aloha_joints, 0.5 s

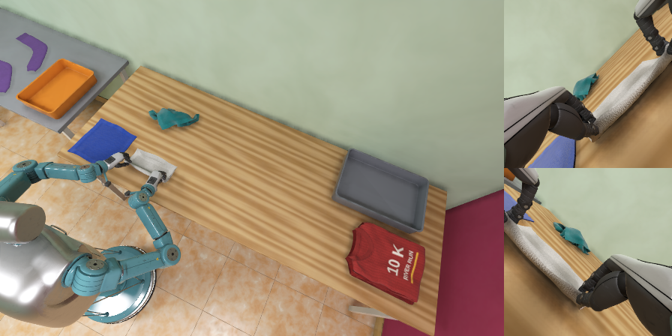R joints 47 32 -47 118 4 -74 51, 585 -137 47, 38 4 -92, 92 8 38, 0, tips 16 36 125, 21 51 126, 2 49 125. L joints 67 31 -71 113 7 -74 68, 590 72 46, 38 -6 -92, -91 15 -38, 1, tips 15 -38 126, 20 -54 126, 3 -54 126. Torso joints 210. Base. Camera 251 -697 1296, 43 11 -90, 40 -91 8
[1.161, 0.543, -1.246, 1.966, 0.123, -1.290, 1.190, 0.01, 0.015, -0.038, 0.126, 0.020, -0.054, 0.126, 0.003, -0.054, 0.126, 0.814, 0.563, -0.817, 2.061, 0.069, -1.299, 0.895, 0.00, 0.016, 0.036, 0.125, 0.021, 0.051, 0.126, 0.002, 0.049, 0.125, 0.210, 0.000, 0.000, 0.000]

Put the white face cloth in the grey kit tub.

[1.217, 0.533, -1.199, 1.973, 0.157, -1.312, 1.152, 0.00, 0.019, -0.071, 0.110, 0.019, -0.031, 0.115, 0.005, -0.043, 0.120, 0.880, 0.545, -0.783, 2.072, 0.096, -1.332, 0.863, 0.00, 0.019, 0.068, 0.111, 0.019, 0.029, 0.116, 0.005, 0.040, 0.120, 0.210, 0.000, 0.000, 0.000]
